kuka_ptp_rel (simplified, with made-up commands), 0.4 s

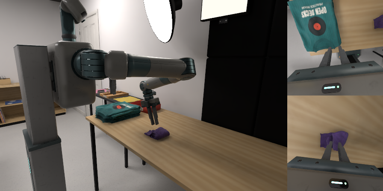R joints 88 23 -113 113 -104 86 -97, 516 -139 86, 6 -29 -96, 15 -94 30, 24. L joints 84 54 -79 138 92 -97 84, 423 240 248, 0 0 -100, 0 -100 0, 30. Torso joints 752. Base. Camera -214 -867 512, 64 74 -22, 76 -65 0

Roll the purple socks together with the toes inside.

R: PTP_REL {A1 -1.18, A2 9.52, A3 3.90, A4 1.42, A5 2.41, A6 -8.39, A7 -6.57}
L: PTP_REL {A1 -0.03, A2 0.07, A3 0.00, A4 -0.04, A5 -0.02, A6 0.03, A7 -0.11}
